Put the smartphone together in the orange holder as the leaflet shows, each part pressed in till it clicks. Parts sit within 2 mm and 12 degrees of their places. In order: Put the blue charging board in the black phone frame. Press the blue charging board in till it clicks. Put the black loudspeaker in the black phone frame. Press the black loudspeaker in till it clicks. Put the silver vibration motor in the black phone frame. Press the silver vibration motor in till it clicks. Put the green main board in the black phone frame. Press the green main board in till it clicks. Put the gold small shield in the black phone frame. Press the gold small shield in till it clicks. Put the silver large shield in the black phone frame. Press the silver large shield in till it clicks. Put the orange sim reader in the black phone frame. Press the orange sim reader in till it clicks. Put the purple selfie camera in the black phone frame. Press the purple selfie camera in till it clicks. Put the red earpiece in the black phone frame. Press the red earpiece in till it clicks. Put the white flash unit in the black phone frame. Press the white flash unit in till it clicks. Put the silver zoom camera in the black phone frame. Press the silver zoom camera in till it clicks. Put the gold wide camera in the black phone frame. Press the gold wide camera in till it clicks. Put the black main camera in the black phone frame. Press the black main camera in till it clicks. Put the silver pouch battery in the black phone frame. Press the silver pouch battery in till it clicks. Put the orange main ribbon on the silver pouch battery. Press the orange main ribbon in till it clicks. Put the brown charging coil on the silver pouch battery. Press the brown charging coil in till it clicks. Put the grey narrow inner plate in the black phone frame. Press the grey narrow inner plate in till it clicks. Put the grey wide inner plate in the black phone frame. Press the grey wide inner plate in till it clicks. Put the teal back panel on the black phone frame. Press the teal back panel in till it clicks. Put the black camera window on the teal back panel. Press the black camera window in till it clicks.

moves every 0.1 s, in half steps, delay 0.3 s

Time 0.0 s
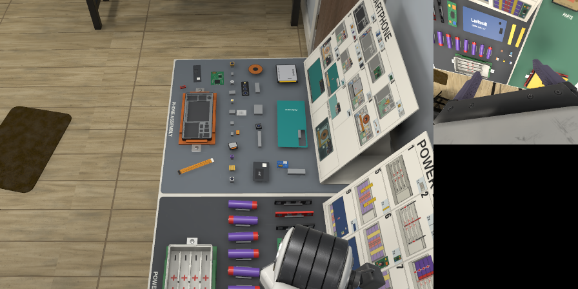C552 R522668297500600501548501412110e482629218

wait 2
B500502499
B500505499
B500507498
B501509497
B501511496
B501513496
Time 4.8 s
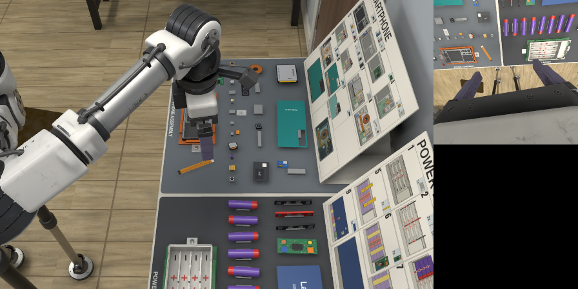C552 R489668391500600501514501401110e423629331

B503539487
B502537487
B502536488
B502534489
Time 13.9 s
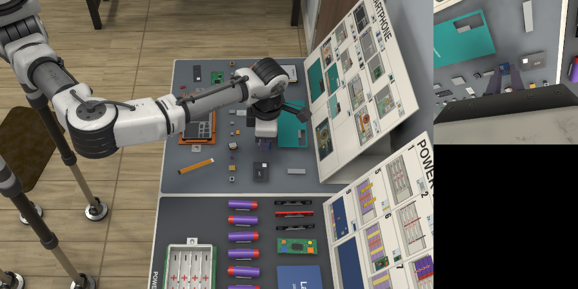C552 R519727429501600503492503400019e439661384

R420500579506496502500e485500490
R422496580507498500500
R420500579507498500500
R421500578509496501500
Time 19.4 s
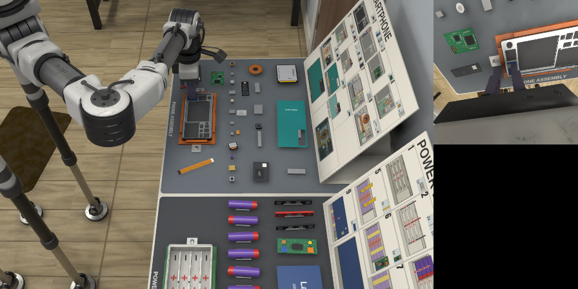C552 R477731475500600500503500400022e447659391

hold
hold
R500496500
R501480498502502501507
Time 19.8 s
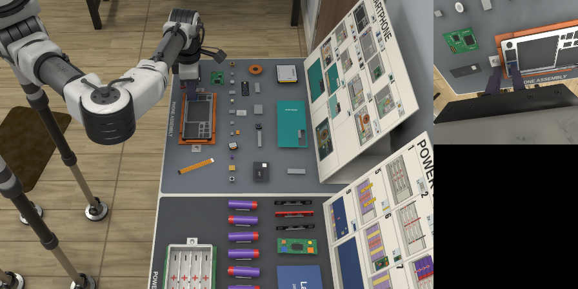C552 R477731475501600499503499400022e447658391

R505474492502508501500
R510480480503516499500
R522492462503532499500
R532500447500546500500e470494476
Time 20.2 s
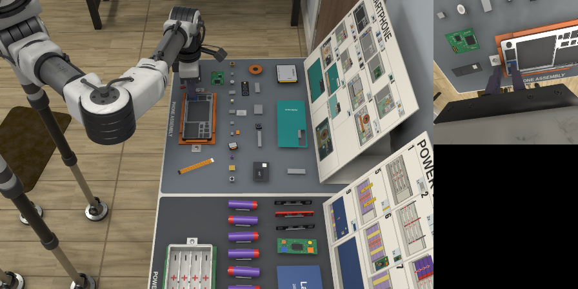C552 R477729474500600499502499400022e447657391

R538500434499556502500e469492478
R541500429500560500500
R542500427500562500500
R542500427498562499500
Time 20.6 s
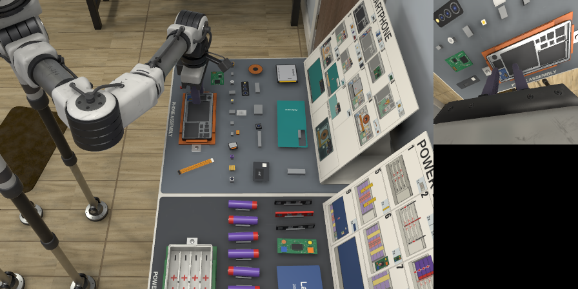C552 R482727465500600500476500403029e442656386

R541500429498562499500e473496483
R541502429498562499500e476494485
R542500427500560500500e482494491
R542500427500560500500
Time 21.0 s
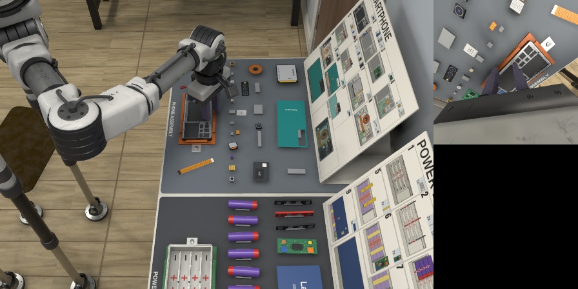C552 R491727450500600500435500424029e435656381

R537500436498554499500
R531500449498544499500
R520508465498530499500
R510514480500516500500
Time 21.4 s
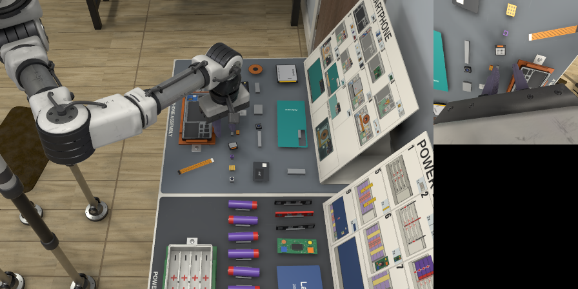C552 R500727435499600500409500459029e431656379

hold
R501504498
hold
hold
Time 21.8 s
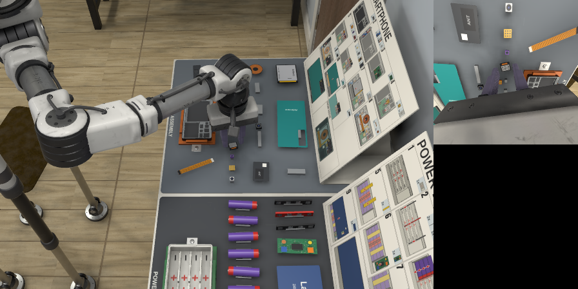C552 R504729428499600500403499477029e430657378

hold
R499506502
R500510500
R502512501
R502510501
R500508500
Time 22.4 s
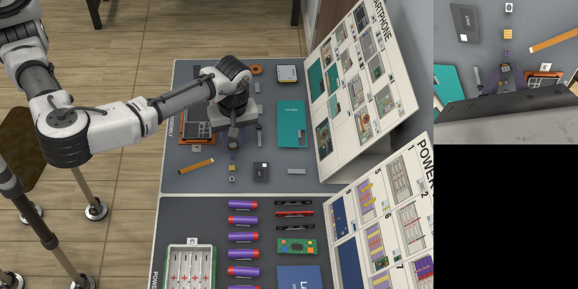C552 R504730429500600500403500477029e430658378

hold
hold
R500500500500500500488
hold
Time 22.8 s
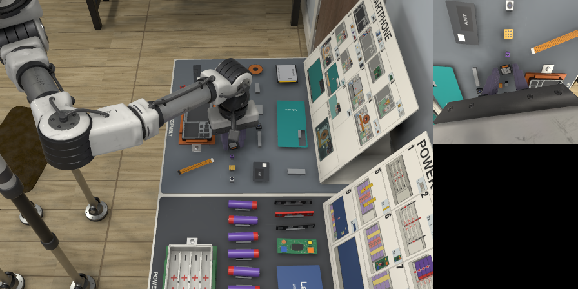C552 R504732429500600500403500477029e430659378

hold
hold
hold
hold
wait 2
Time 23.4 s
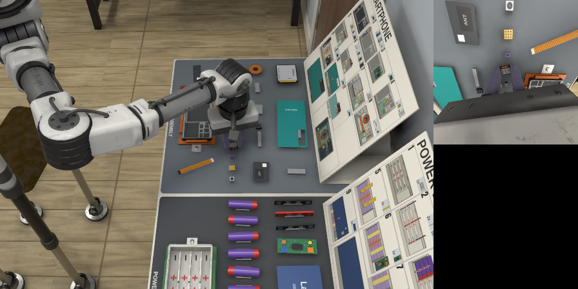C552 R504732429500600500403500477021e430659378

R498486503
R495474511500502500500e501478503
R482474539500508500500
R467486569500512500500
R458494592500516500500
R453498603500518500500e534490522
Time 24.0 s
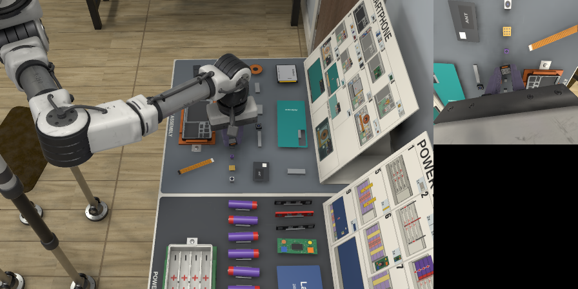C552 R503728430500600500402500478021e430657379

R449500608500518500500
R449500605500518500500
R456502593502516501500
R465502577502514501500e538498529
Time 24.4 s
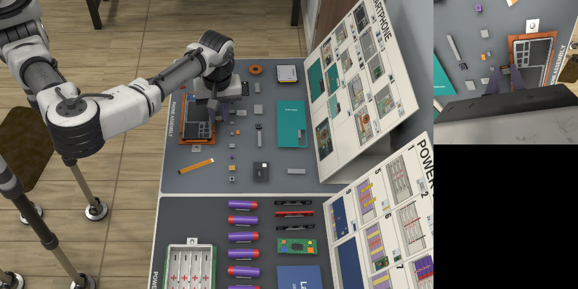C552 R494727450500600499400500490021e435655382

R475506553500510500500
R486510529
R493508510
hold
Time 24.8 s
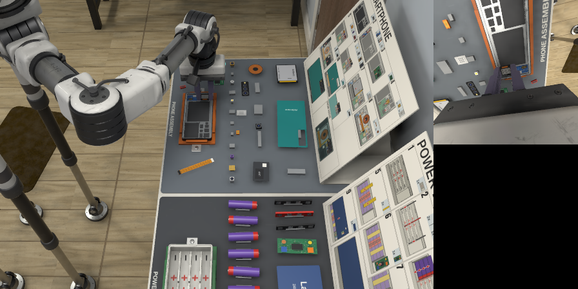C552 R485727468500600500400500501021e443655388

R500500500
hold
hold
hold
R500506500
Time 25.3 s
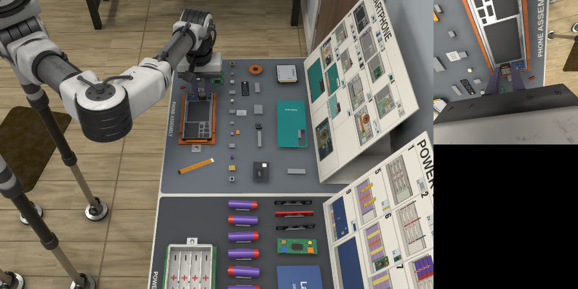C552 R484728471500600500400500502021e446655390

R500510500
R499512502
R500508500
R500504500
R500502500500500500510
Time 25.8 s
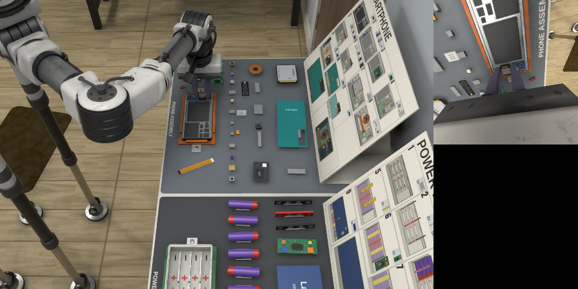C552 R484730471500600499400500502021e446656390

R500502500500500500503
hold
hold
hold
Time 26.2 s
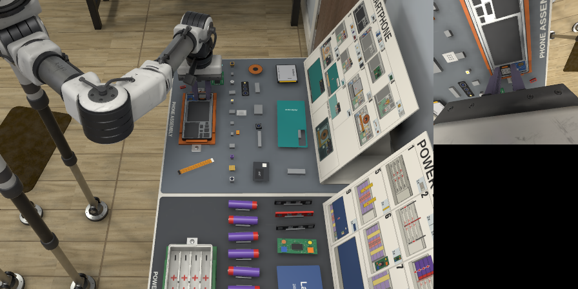C552 R484731471500600499400500502021e446656390

hold
hold
hold
hold
R500494500
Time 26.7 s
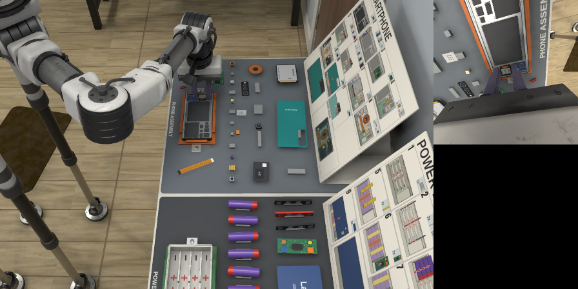C552 R484731471500600499400500502024e446656390

R497488501
R484490499
R472498499
R478504500
R492508502
R499510502
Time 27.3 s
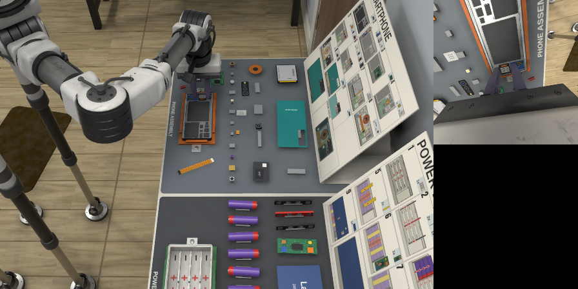C552 R483729471500600499400500502024e446656390

R500512500
R500516500
R500518500
R500518500
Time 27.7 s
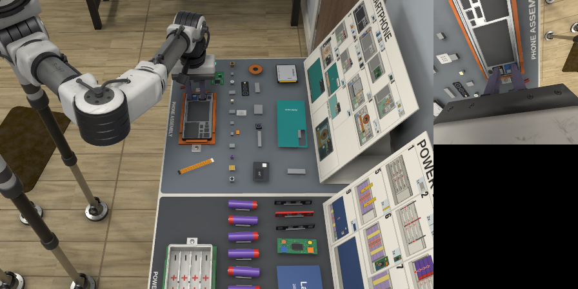C552 R480730471500600499400500502024e445656389

R500518500
hold
hold
R500498500e500492500
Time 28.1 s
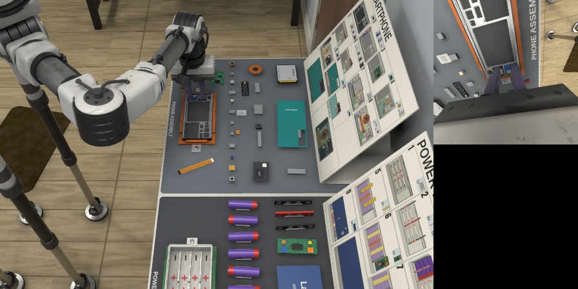C552 R480731471501600499400501502024e445656389

R500484500501498503495
R505478503502490501500
R510480507502480501500
R521490511499464502500
R530498517500448500500
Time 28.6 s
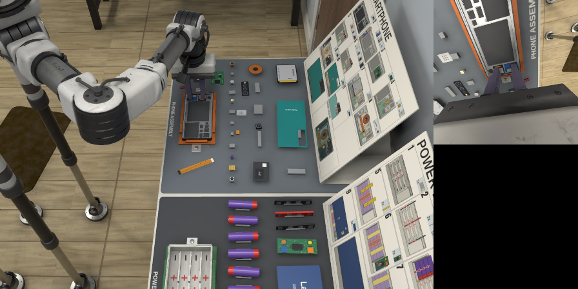C552 R480728471500600500400500499022e444655389

R533500523500436500500e527504525
R535500523500432500500e528500527
R537500524500430500500e528504527
R538502522500428500500e524504525
